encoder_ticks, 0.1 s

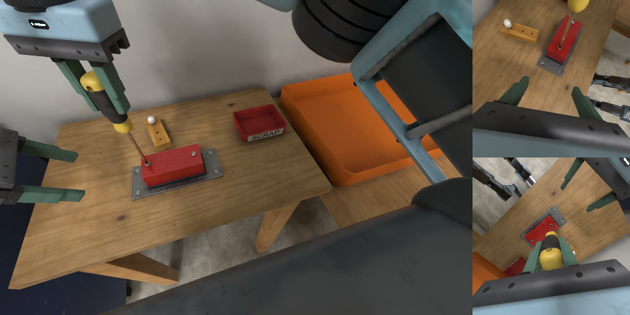R joints 139 -4 -82 68 108 -101 -78, 477 91 218, -3 3 -100, 44 90 1, 31. L joints 142 68 -108 123 113 -56 -27, 452 207 107, 14 -55 -82, -97 -26 1, 85. Torso joints 368. Base. Camera 198 -22 399, 56 -17 -81, -30 -96 0
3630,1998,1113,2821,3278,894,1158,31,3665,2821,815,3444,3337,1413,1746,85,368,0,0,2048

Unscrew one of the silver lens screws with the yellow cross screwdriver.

3620,1990,1125,2809,3265,877,854,0,3667,2822,817,3444,3339,1411,1746,85,366,0,0,2048
